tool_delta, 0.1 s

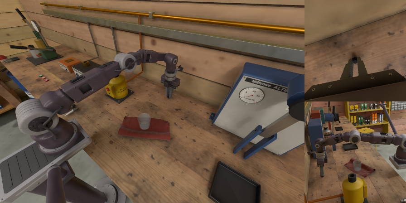R 115 505 597, 6 100 7, 75 0 -66, 16. Camera 531, 0 69 73, 100 0 0

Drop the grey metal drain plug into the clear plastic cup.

R500500500500500500496
